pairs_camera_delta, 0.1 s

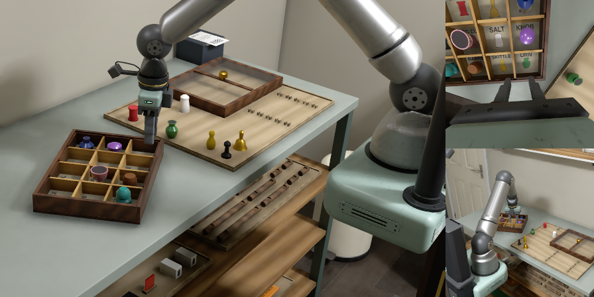R -166 -33 1604, -8 88 48, 7 -47 88, 38. Camera 834, 8 -88 -47

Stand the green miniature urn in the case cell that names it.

position x=+13 y=-23 z=+44 rotation rx=+0.2 ry=+0.1 rz=-0.2
